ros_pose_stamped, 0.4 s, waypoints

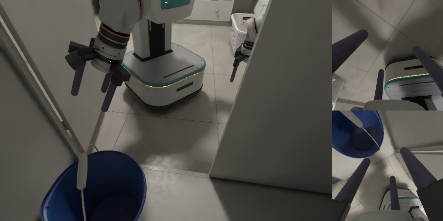R 518 -582 560, -16 -44 -88, -32 -83 47, 81. L 512 133 346, 0 0 -100, 0 -100 0, 116. Camera 927 -647 862, -58 42 -69, 59 81 0
right_pose: {position: {x: 0.5177, y: -0.5825, z: 0.5601}, orientation: {x: 0.955, y: -0.175, z: -0.038, w: 0.238}}
right_gripper: {position: 0.0813}
left_pose: {position: {x: 0.5125, y: 0.1331, z: 0.3459}, orientation: {x: -1.000, y: 0.000, z: 0.001, w: 0.001}}
left_gripper: {position: 0.1160}

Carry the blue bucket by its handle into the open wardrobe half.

right_pose: {position: {x: 0.5047, y: -0.5741, z: 0.5625}, orientation: {x: 0.955, y: -0.176, z: -0.042, w: 0.237}}
left_pose: {position: {x: 0.5126, y: 0.1329, z: 0.3460}, orientation: {x: -1.000, y: 0.000, z: 0.000, w: 0.001}}
